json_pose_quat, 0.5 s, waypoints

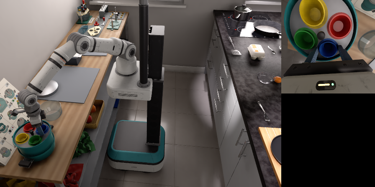R 438 577 141, 0 0 -100, 43 -90 0, 65. Base. Camera -191 1341 1106, 9 -75 -66, -99 -11 -1
{"arm": {"position": [0.438, 0.577, 0.141], "rotation": [0.002, 0.975, 0.222, -0.002], "gripper": 0.065}, "base": [0.000, 0.000, 0.000]}

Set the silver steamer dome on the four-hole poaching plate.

{"arm": {"position": [0.439, 0.578, 0.158], "rotation": [0.007, 0.976, 0.219, 0.000]}}
